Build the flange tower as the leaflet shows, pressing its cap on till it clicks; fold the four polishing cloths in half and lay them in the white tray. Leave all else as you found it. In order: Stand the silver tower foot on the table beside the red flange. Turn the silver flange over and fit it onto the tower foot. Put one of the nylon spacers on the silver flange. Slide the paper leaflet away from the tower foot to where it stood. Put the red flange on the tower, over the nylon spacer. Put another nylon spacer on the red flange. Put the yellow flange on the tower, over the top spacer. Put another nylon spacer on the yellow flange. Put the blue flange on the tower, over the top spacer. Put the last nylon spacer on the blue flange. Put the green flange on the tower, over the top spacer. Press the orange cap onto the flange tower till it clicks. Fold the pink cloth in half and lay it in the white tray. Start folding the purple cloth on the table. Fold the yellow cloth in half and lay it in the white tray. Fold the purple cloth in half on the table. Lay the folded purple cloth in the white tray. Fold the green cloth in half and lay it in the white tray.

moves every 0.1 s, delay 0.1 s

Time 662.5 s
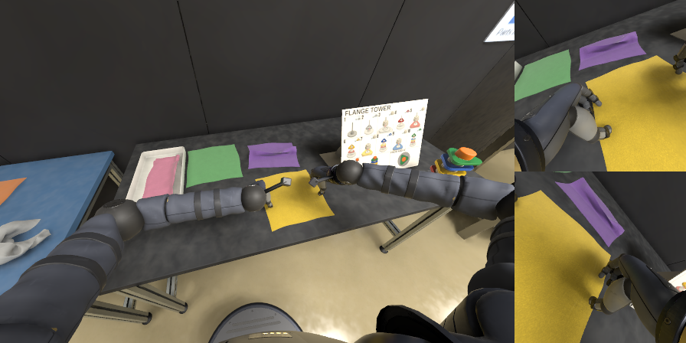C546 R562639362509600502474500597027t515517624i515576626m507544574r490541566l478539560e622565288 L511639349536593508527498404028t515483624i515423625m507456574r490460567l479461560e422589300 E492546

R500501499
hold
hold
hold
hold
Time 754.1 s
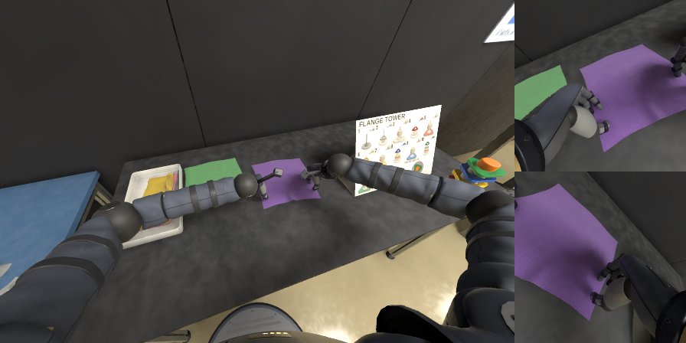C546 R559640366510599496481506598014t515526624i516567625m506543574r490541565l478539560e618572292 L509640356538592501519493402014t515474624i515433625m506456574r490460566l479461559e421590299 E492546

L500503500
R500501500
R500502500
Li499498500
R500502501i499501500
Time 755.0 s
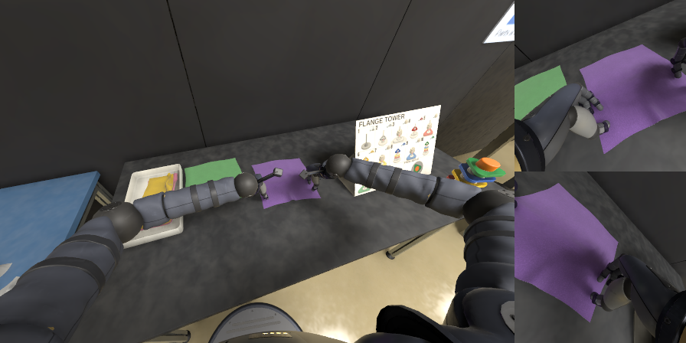C546 R558640368510599496481506598013t515526624i515564625m506543574r490541565l478539560e617573293 L509640358538592501519494402013t515474624i515436624m506456574r490460566l479461559e421590299 E492546

R499502506 L498502506i499494502
R499502506i499506501 L499503506i499493502
R499502506i499507501 L498503506i499492502
R499502506i499508501 L498504507i499490502
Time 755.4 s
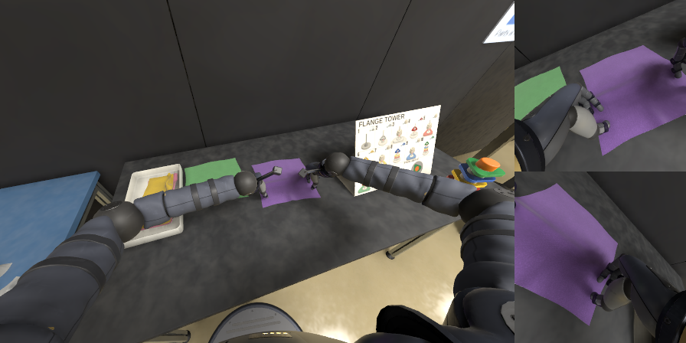C546 R558640370510599496481506598012t515526624i515564625m506543574r490541565l478539560e616573294 L509640360538592501518494402012t515474624i515437624m506456574r490460566l479461559e421590300 E492546

R499502507 L498504507
R499502506i499508501 L498503506i499488502
Ri499508501 Li498487502
Ri499508502 Li498487502
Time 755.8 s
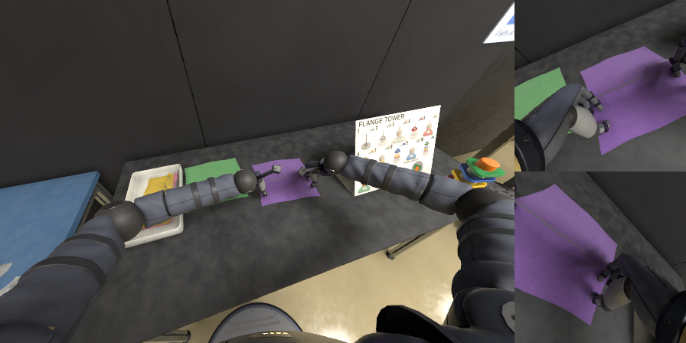C546 R558640371510599496481506598013t515526624i515566625m506544574r490541565l478539560e615574295 L508640361539592501518493402012t515474624i516436625m506456574r490460566l479461559e422589300 E492546

R500502502 Li498487502
hold
R500501502i499507501 L498502503i498488501
R500496502i499507501 L498498503i498488501
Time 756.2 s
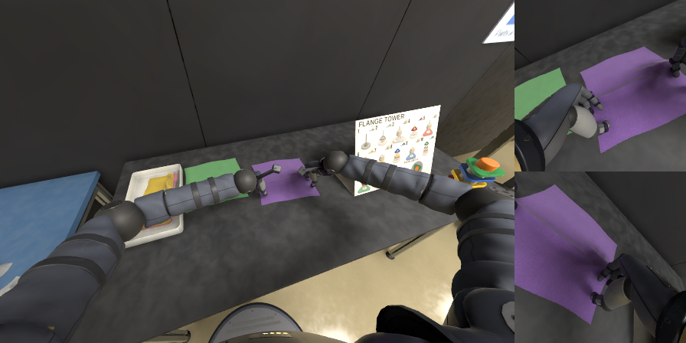C546 R558640371510599496481505598014t515526624i515567626m506543574r490541565l478539560e615574295 L508640361539592501518494402014t515474624i515434626m506456574r490460566l479461559e422589300 E492546

R500491503 L498492503i498489501
R500485503i500499500 L499485503i499495500
R498484505501500500500i501495499 L498483505500500501500i501507499
R496489514502500500500i501494499 L496490512502500501500i501510499
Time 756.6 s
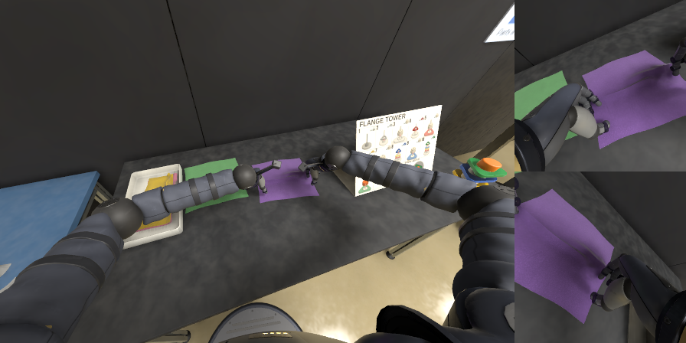C546 R558636372510599496481506598017t515526624i514573626m506543574r490541565l478539560e616572294 L508636362538592501519493402020t515474624i514422626m506456574r490460566l479461559e421588300 E492546

R495496522502500501500 L495496518503500501500i501509499
R494500525502500501500 L494500521502500501500
R495502522503500500500 L494502519502499501500e504495503
R497505513 L496506511
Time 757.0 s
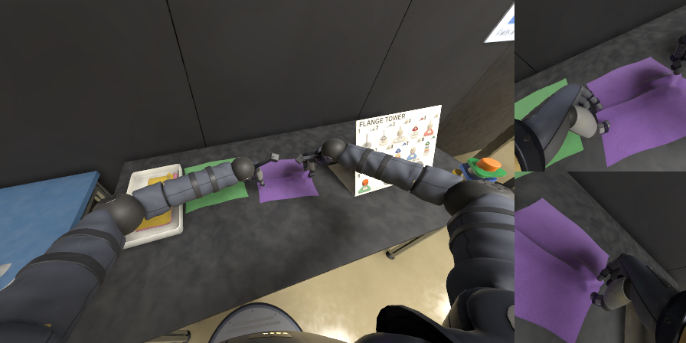C546 R555634381509600499481503598014t515526624i515568626m506543574r490541565l478539560e612573298 L505634370536593504519497402015t515474624i515432625m506457574r490460566l479461559e422585301 E492546

R499509505 L498509505501500500500
R500511501 L499511503
R500510501 L499510504
R500507501 L499507504
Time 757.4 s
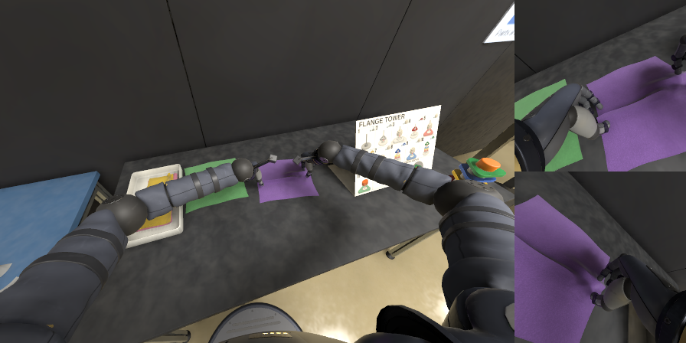C546 R555638384509600500481501598014t515526624i515568626m506543574r490541565l478539560e609575300 L505638373536593505519498402015t515474624i515432625m506457574r490460566l479461559e424586302 E492546

R500504500 L499504504
R500502499 L500502503
R500501500 L500501501
R500501500
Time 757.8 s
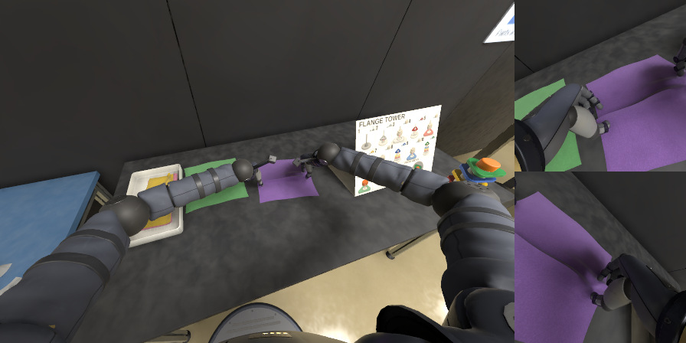C546 R555640384509600501481501598014t515526624i515568626m506543574r490541565l478539560e609576300 L504640374536593505519498402015t515474624i515432625m506457574r490460566l479461559e425587301 E492546

hold
L500500500
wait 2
R500501500 L500502500
L500503500
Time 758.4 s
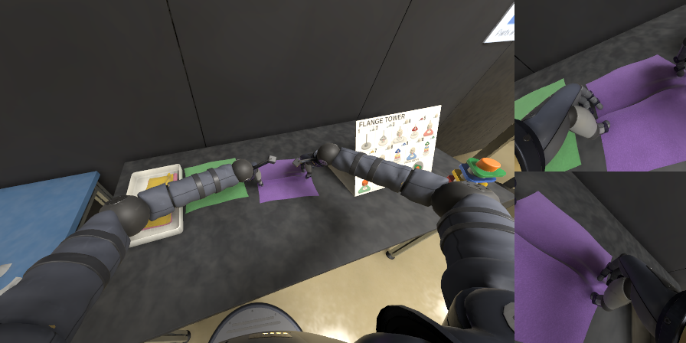C546 R555640384509600501481501598014t515526624i515568626m506543574r490541565l478539560e609576300 L504640374536593505519498402015t515474624i515432625m506457574r490460566l479461559e425587301 E492546

R500501500 L500503500t500501500
R500502500 L500504499t500495499i501506499m500500499
Lt501489497i502511497m500500497r500500497l500500497
R500502500 Lt501486496i502514496l501500497
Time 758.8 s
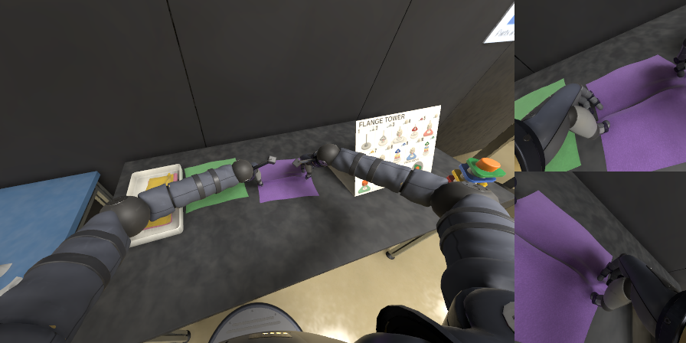C546 R555641384509600501481501598014t515526624i515568625m506543574r490541565l478539560e608576301 L504641375536593506519499402012t515472624i515433625m506457573r490460566l479461559e425587301 E492546

Lt501491498i501510497m500500497r500500497
L500502501t500497500i500502500m500500497r500500497l501499497
R500502500t500499500 L500502501t499502502i499497502m500500497
Rt500503499i500495499m500500499 Lt499503502i499496502m500500497r500500497
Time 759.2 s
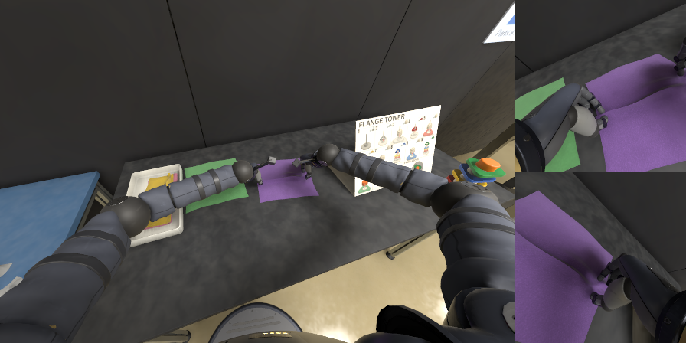C546 R555641384509600501481501598014t515526624i515568625m506543574r490541565l478539560e608576301 L504641375536593505519498402000t516464622i517444622m507456569r490460562l479460555e425588301 E492546

Rt501508499i501491498m500500497r500500498l501500497 L500503500m500500497l500499498
Rt501510498i501489497r500500497 Lm500500499r500499499l500499499
R500502500i501492498m500500497 Lt499504501i499498501m500500501l500500501
Rt500503500i500498500m500500497r500500497l501500497 Li499497501m500500502r499499502l500501502
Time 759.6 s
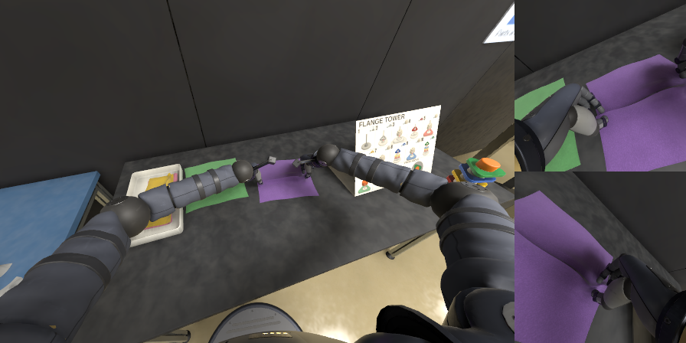C546 R555641384509600501481501598004t515532623i516559623m506543571r490541563l479539557e608577301 L504641375536593505519498402000t516464623i516442624m507456567r490459560l479459553e425588301 E492546

Rt500499500i500502501m500500497r500500497 Lm500500503l500501503
Rm500500497l500500498 L500504500m500500503r500500503
Rt500499501m500501498r499501498l500501499 Lt499504501
Rt500499501i499502501m500500499r499501500 Lm500500502r500501502l500500501
Rt500498501i499503501m500500501r500500501l500500501 Lt499505501
